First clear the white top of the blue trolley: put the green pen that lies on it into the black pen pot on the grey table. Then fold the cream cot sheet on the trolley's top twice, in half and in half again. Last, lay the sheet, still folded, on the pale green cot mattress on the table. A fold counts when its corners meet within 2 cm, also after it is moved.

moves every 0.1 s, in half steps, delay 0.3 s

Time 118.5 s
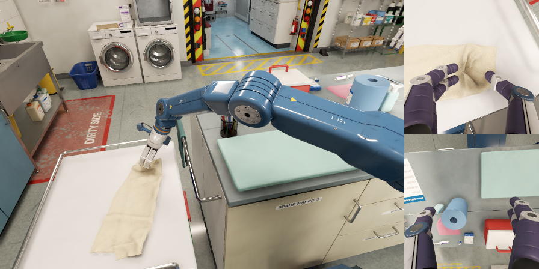C537 R685564464500600500402500479126t500425646i512574647m488574647e703504379 L446647412457590501525511596046t500532646i512469647m488469646e528561358

L486510455501528496500t500496499i500504499m500503500
L484514452502532494500t500487497i500510498m500510498
L490514461501526496500t500498500i500502500m500503500
L499514472501516498500t500490498i500508499m500508498
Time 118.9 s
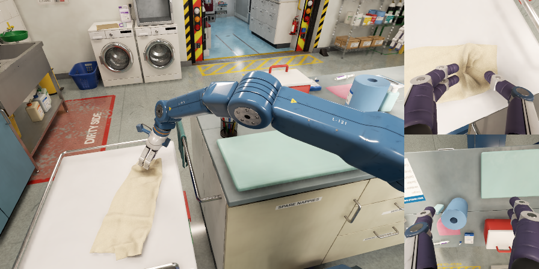C537 R685564464500600500402500479126t500425646i512574647m488574647e703504379 L445649410458591505535511593036t500526644i512473646m488473646e526562353

L504516482t500506502i500496501m500496501
L509516486t500507502
L510512489
Li500497501
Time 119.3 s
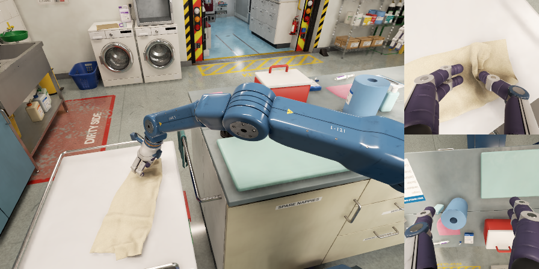C537 R685564464500600500402500479126t500425646i512574647m488574647e703504379 L441653405462592513550508586025t500521643i512478645m488478645e524564350

hold
Lt500502501m500499501
Lt500502501
L509496486500498500500t500516501i500488500m500485501
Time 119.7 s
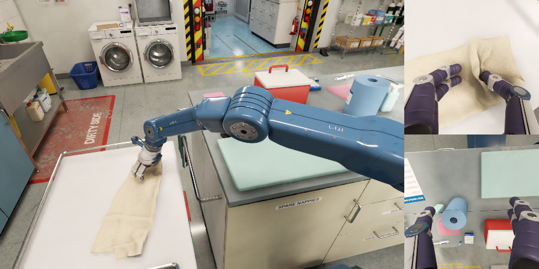C537 R685564464500600500402500479126t500425646i512574647m488574647e703504379 L441656405462592513551508586034t500526645i512474646m488475646e524567352

L510496489502494501500t500531500i500477500m500470500
L511496491504492501500t500534498i500478500m500466498
L511498493t500530497
L511496493501494503500t500519496m500496499
L512494496t500510498m500505501
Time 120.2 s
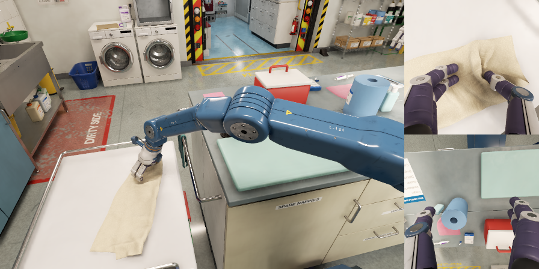C537 R685564464500600500402500479126t500425646i512574647m488574647e703504379 L442656406462592514549507587055t500536646i512465647m488464647e524567352

L511492493501496503500t500503499m500507501
L511492493501496503500t500488502i500502500m500504501
L511494493501496503500t500479503i500506500m500506501
L511494493501496503500t500472502i500512500m500511501
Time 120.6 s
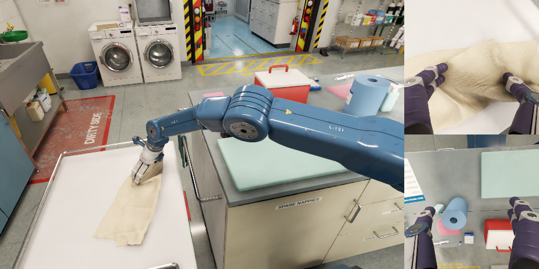C537 R685564464500600500402500479126t500425646i512574647m488574647e703504379 L442657407461591514546506588100t500565643i512451647m488445646e524566352

L511494493502496501500t500470499i500517499m500517500
L511496493502496501500t500478498i500513499
L511496493501496503500t500491499i500507499m500509500
L510498495t500492499i500510499m500513499
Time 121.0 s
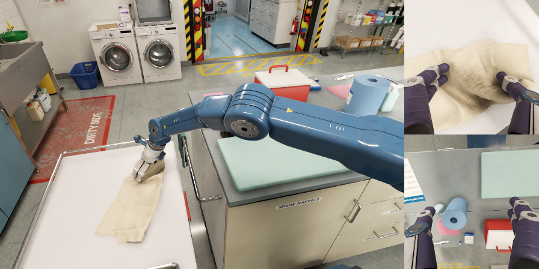C537 R685564464500600500402500479126t500425646i512574647m488574647e703504379 L443656409459590515545506589079t500549645i512456647m488450647e525565352

L511498493502498501500t500496500i500507499m500510499
Lt500498500i500505500m500508499
Lt500500501i500502501m500505501
Lt500501501m500503501
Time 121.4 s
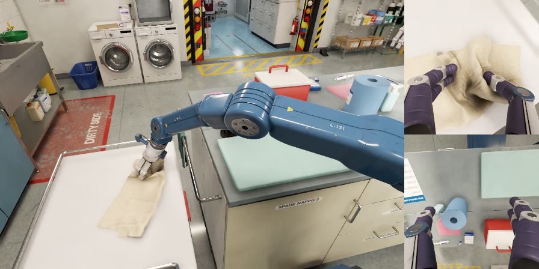C537 R685564464500600500402500479126t500425646i512574647m488574647e703504379 L443656410458590514543506590046t500529644i512469646m488461646e525565353

Lt500501501
L506486487
L508468488503496499500t500503500i500497500m500501500
L511450487501492498500t500505500i500495500
L511440485501488496500t500506500i500494500m500499500
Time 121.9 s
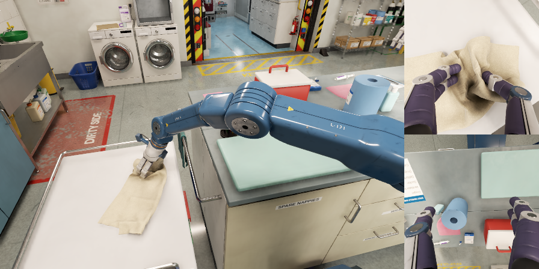C537 R685564464500600500402500479126t500425646i512574647m488574647e703504379 L444656410458589515543505590039t500527645i512474646m488468646e525565353

L516438484502484494500
L515438486501482492500
L515444488501482492500
L515450488501484492500
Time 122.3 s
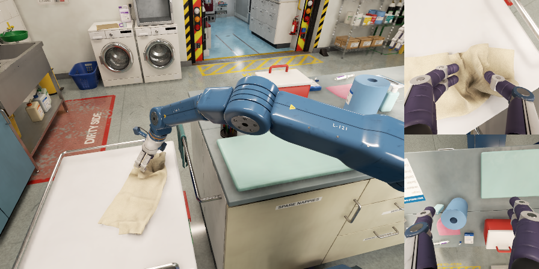C537 R685564464500600500402500479126t500425646i512574647m488574647e703504379 L444647411459590514537503593045t500532645i512469646m488469646e525561350

L513460487500488494500
L511478485
hold
hold
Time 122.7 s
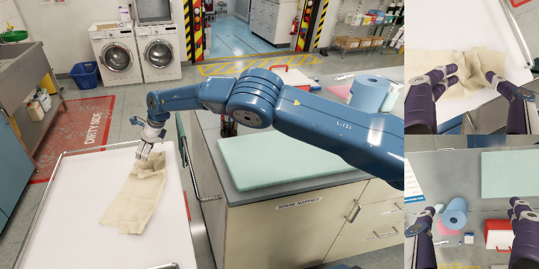C537 R685564464500600500402500479126t500425646i512574647m488574647e703504379 L446637411463592510527500596047t500533645i512468646m488469646e526556350

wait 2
L507494485
L507496485
L507496485
hold
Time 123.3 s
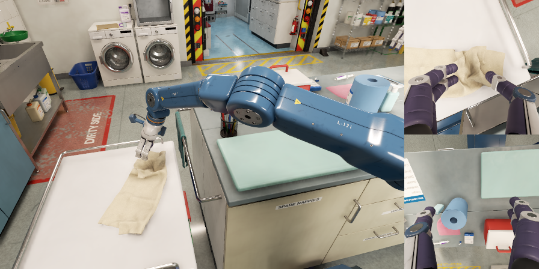C537 R685564464500600500402500479126t500425646i512574647m488574647e703504379 L446636411464593510526500597047t500533645i512468646m488469646e526556350

hold
L495498454496498507500t500496500i500505500m500504500
L482500422489496513500
L471500397490496509500m500504500
